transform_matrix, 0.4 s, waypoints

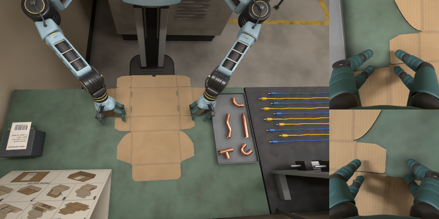R 612 -196 29, 38 16 -91, 7 -99 -15, 84, tips 19 -50 131, 19 50 131, -19 51 131, -19 -50 131. L 615 219 27, 38 -16 -91, -7 -99 15, 40, tips 19 28 131, 19 -28 131, -19 -28 131, -19 28 131. Base. Camera 829 -11 795, -31 8 -95, 5 100 6
right matrix: 0.923 0.067 0.378 0.612 0.004 -0.986 0.164 -0.196 0.384 -0.150 -0.911 0.029; gripper: 0.084; thumb: 0.019 -0.050 0.131; index: 0.019 0.050 0.131; middle: -0.019 0.051 0.131; ring: -0.019 -0.050 0.131
left matrix: 0.923 -0.070 0.377 0.615 -0.008 -0.987 -0.162 0.219 0.384 0.146 -0.912 0.027; gripper: 0.040; thumb: 0.019 0.028 0.131; index: 0.019 -0.028 0.131; middle: -0.019 -0.028 0.131; ring: -0.019 0.028 0.131
base: 0.000 0.000 0.000

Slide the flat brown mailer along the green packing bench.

right matrix: 0.928 0.065 0.366 0.576 0.001 -0.985 0.173 -0.196 0.372 -0.160 -0.914 0.028; gripper: 0.085; thumb: 0.019 -0.050 0.132; middle: -0.019 0.050 0.131
left matrix: 0.928 -0.069 0.366 0.580 -0.007 -0.985 -0.170 0.219 0.372 0.155 -0.915 0.024; gripper: 0.039; index: 0.019 -0.028 0.132; middle: -0.019 -0.032 0.132; ring: -0.019 0.028 0.132
